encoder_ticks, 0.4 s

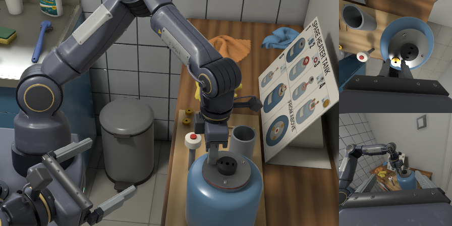R joints 5 -34 -12 143 67 56 81, 299 -138 1173, 63 77 -14, 74 -64 -21, 110. L joints 15 45 52 90 128 -80 58, 487 107 980, 0 0 -100, 14 -99 0, 29. Torso joints 504. Base. Camera 448 -664 1773, -6 75 -66, 100 10 2
2107,1659,1909,3673,2814,2681,2965,110,2220,2556,2642,3069,3502,1140,2709,29,504,0,0,2048

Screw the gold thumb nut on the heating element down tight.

2107,1659,1909,3673,2814,2682,2966,110,2269,2598,2731,3071,3444,1096,2238,0,504,0,0,2048
